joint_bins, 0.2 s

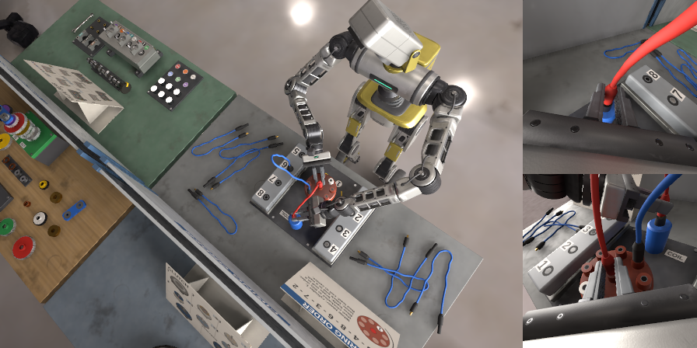R joints 32 30 -48 113 -146 48 12, 492 2 137, 61 65 -45, 73 -68 1, 16. L joints 89 21 -117 66 -6 4 -76, 665 10 140, 61 -66 -44, -74 -68 -1, 16. Torso joints 471. Base. Camera 872 308 1539, -17 -34 -92, -64 75 -16

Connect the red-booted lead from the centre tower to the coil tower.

126 128 127 125 127 125 126 1 123 127 131 124 126 129 126 1 128 128 128 128
